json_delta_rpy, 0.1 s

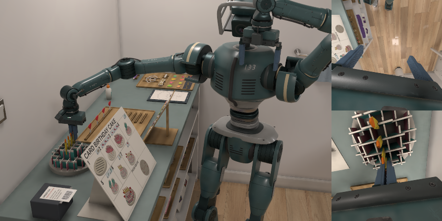R 461 -606 114, -1 -1 -100, 34 -94 0, 3. L 314 161 540, 0 0 -100, 0 100 0, 110. Base. Camera 1652 624 1001, -77 -48 -42, -53 85 -1

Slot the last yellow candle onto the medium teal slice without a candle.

{"right": {"grip": 0.16}}
